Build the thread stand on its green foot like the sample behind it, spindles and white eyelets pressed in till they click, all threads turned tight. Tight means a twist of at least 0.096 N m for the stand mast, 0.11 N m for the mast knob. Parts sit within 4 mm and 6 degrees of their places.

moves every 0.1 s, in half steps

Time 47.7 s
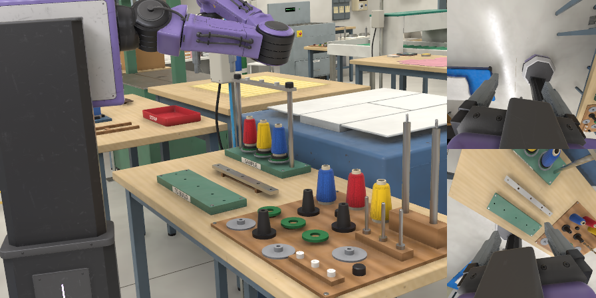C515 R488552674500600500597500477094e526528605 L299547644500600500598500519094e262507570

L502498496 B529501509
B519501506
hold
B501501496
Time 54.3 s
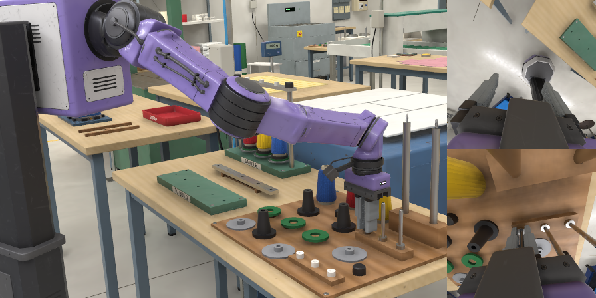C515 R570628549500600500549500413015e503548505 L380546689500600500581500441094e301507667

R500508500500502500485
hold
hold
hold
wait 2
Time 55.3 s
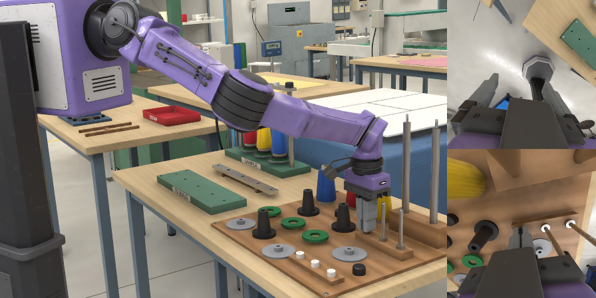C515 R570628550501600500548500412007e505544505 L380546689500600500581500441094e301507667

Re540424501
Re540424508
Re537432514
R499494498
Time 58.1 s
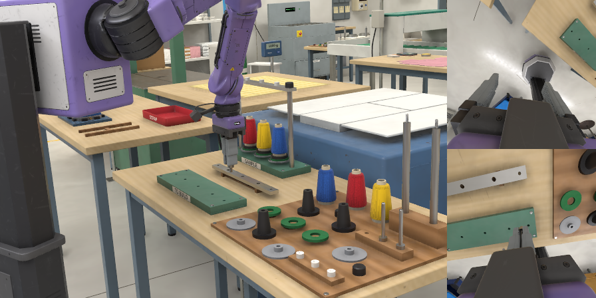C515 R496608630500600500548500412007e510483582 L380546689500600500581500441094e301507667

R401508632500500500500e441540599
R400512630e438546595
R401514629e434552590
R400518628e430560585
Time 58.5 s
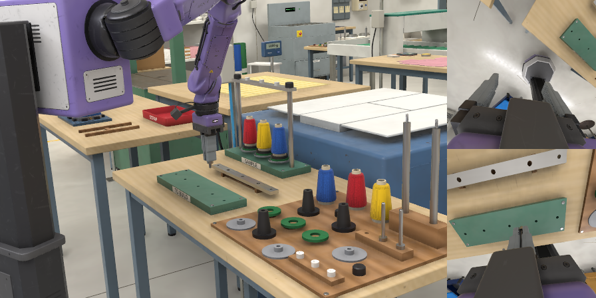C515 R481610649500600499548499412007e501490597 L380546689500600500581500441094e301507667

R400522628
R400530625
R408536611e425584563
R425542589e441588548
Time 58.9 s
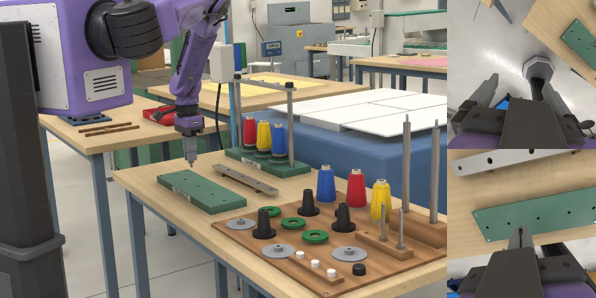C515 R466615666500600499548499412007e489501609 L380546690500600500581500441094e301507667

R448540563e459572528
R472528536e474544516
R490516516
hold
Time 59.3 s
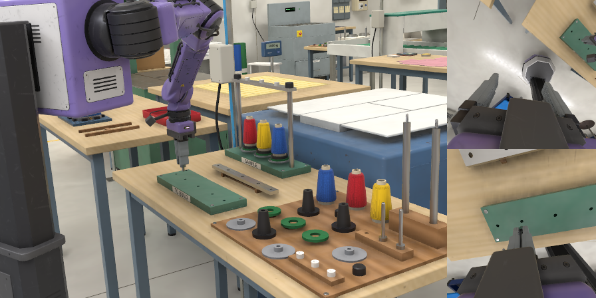C515 R461619672500600500548500412007e484510612 L380546690500600500581500441094e301507667

hold
hold
hold
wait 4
R506520501
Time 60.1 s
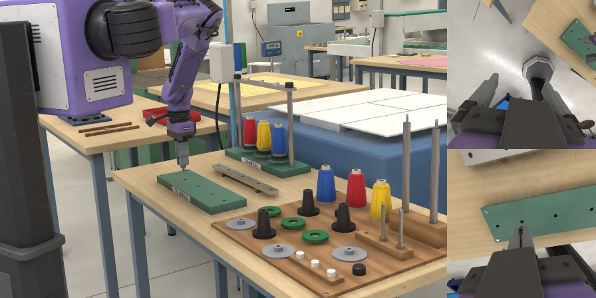C515 R461619672500600500548500412007e484510612 L380546689500600500581500441094e301507667

R507538499
R507542499
R506532501501500502500
R503520500
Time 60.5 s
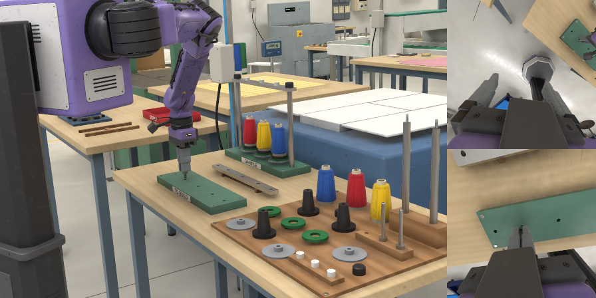C515 R462624673500600500548500412007e483514613 L380546690500600500581500441094e301507667

R500514500
R500512500
R500510500
hold
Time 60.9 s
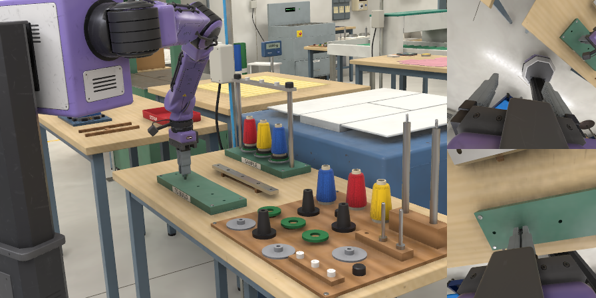C515 R462626672500600500548500412007e483516613 L380546689500600500581500441094e300507667

hold
R502502499
hold
hold
hold
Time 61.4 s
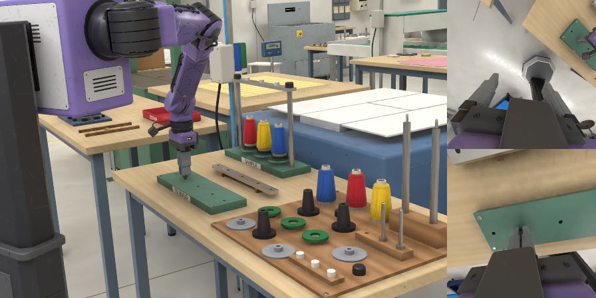C515 R462627672500600500548500412007e483516613 L380546689500600500581500441094e300507667

R501510502
R501520502
R501530502
R500532500
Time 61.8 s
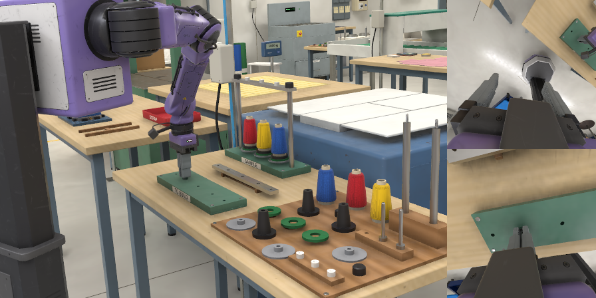C515 R462628672500600500548500412007e482518613 L380546689500600500581500441094e301507667

R501530502
R503532500
R503534500
R503532500
R503524500
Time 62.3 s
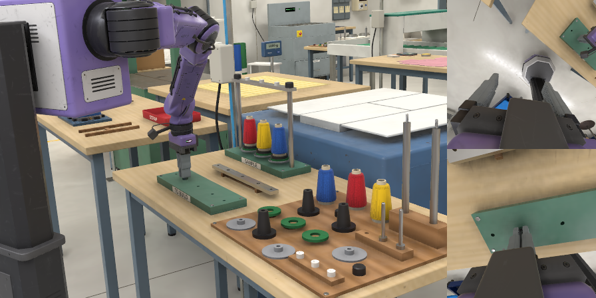C515 R462628672500600500548500412007e482518613 L379546688500600500581500441094e301507667

R503516500
R503506500
R503500500
R503498500e509502498
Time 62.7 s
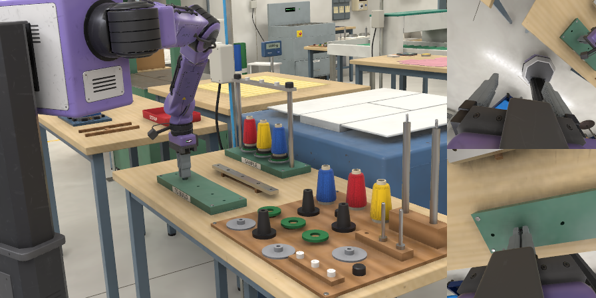C515 R462628672500600500548500412007e482517613 L380546689500600500581500441094e300507667

Re507502497
hold
hold
hold
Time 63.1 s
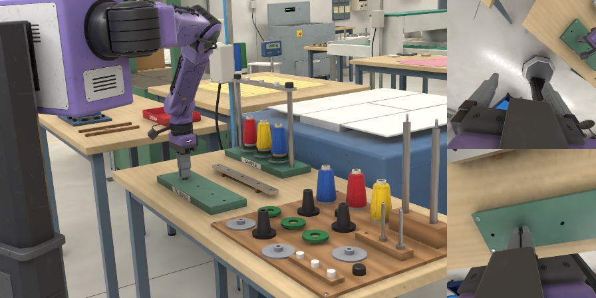C515 R462628672500600500548500412007e482517613 L380546689500600500581500441094e300507667

hold
R503502500
R503506500
hold
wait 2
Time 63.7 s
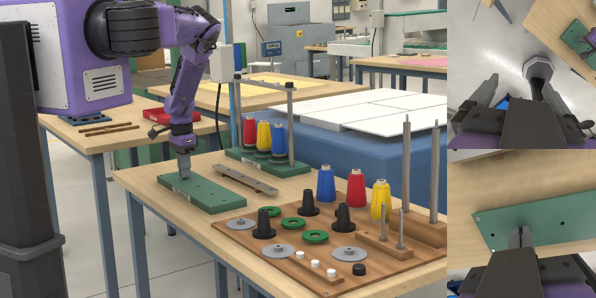C515 R462628672500600500548500412007e482518613 L380546689500600500581500441094e300507667

R503502500
R503496500
hold
hold
hold
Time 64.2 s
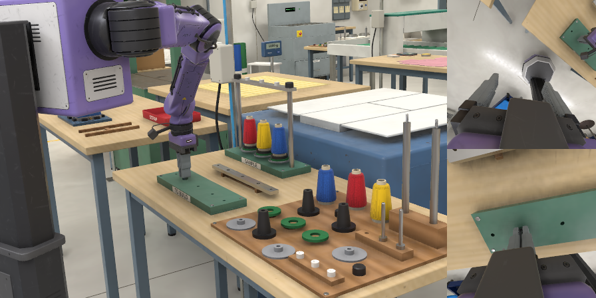C515 R462628672500600500548500412007e482517613 L380546690500600500581500441094e300507667

hold
R503496500500500500510
R503496500500500500508
hold
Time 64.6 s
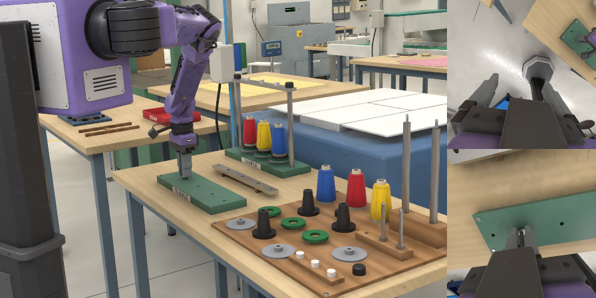C515 R463628672500600500548500412015e482517613 L380546689500600500581500441094e301507667

hold
R498484501
R498454501
R500420500
R500390500e524418485
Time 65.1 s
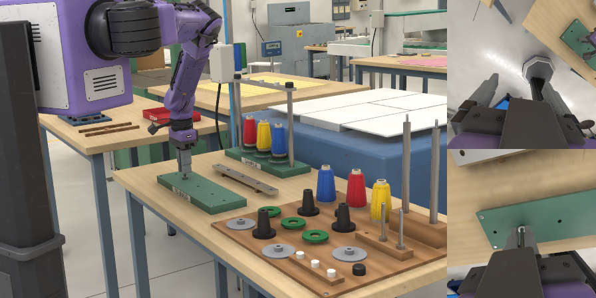C515 R462623673500600501548500412015e483513613 L380546690500600500581500441094e301507667

R505384493e529414479
R513396484e531420475
R531416462
R554434433
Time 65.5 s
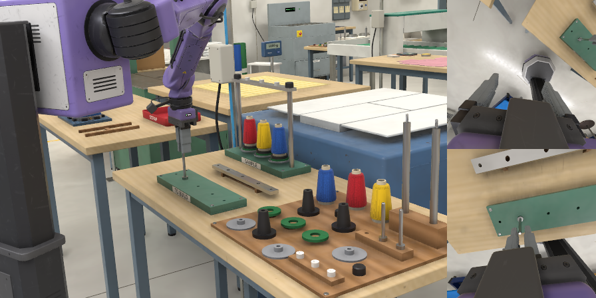C515 R464608671500600501548500413015e488500609 L380546690500600500581500441094e301507667

R576448407498500501500e570422430
R592460389e578426416
R601468380e581438406
R604476374e579446400
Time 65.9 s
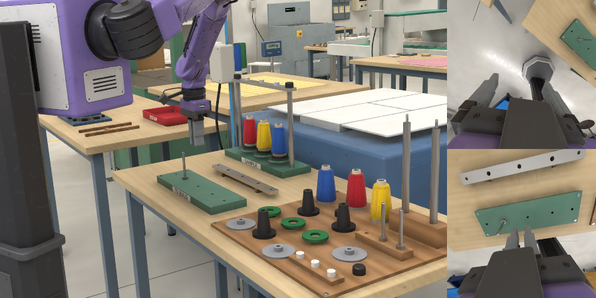C515 R476600657500600501548501413015e498489599 L380546689500600500581500441094e301507667

R603480373e573454394
R604484371e568460388
R604488371e565470383
R604490371e560476377
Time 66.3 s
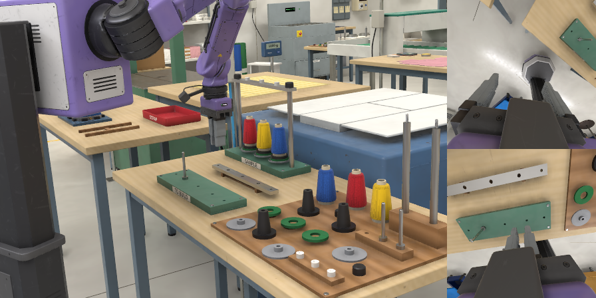C515 R491598639500600501548501412015e509482583 L380546690500600500581500441094e301507667

R606492370e555484371
R606494370e547492364
R607494372e540498359
R607496372e532506355
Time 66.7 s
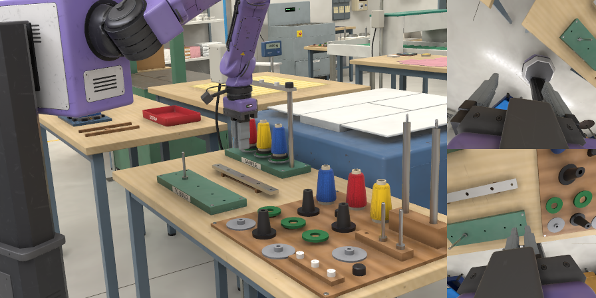C515 R507596620500600501548501412015e517480563 L380546689500600500581500441094e300507667

R605498373e523512355
R604500371e513520355
R606502370e503524355
R606502370e494528360
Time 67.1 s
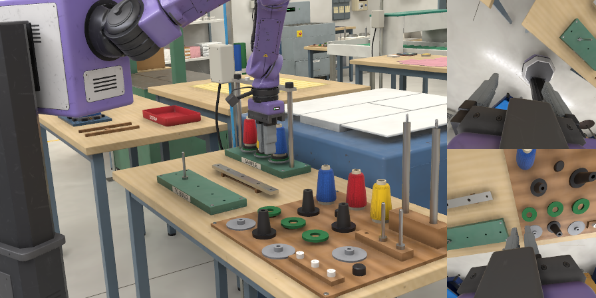C515 R523595602500600501548501412015e520482541 L380546689500600500581500441094e300507667

R604504369e486528372
R603508370e480514400
R603510370e477492436
R603512370e478474469
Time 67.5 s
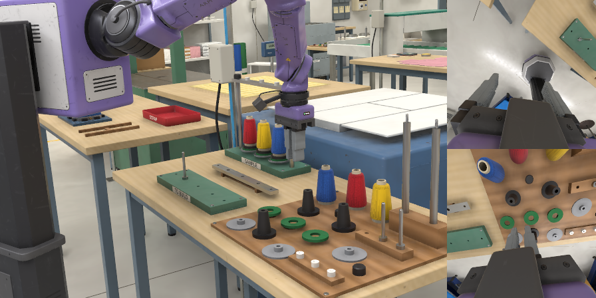C515 R538596584499600501548501413015e518485524 L380546689500600500581500441094e300507667

R606510370e480466491
R609510370e487474500
R609512370e495486507
R609514370e502500506
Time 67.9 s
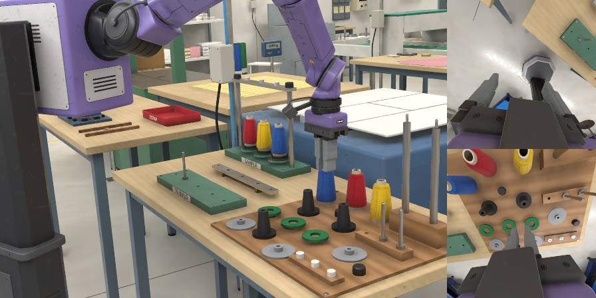C515 R553598565499600500548501413015e515481523 L380546690500600500581500441094e300507667

R607520372e509516505
R605526376e515532503
R594534390e520546499
R575540411e519554492
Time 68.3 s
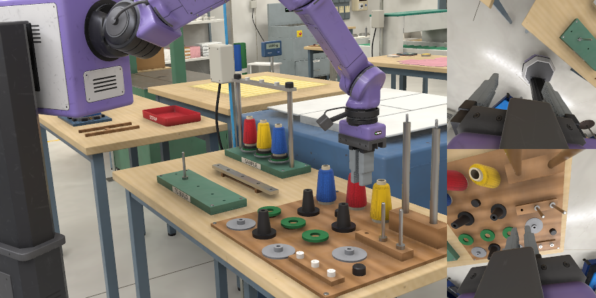C515 R569601547499600500548501412015e517485523 L380546689500600500581500441094e301507667

R552538437e515550490
hold
hold
hold
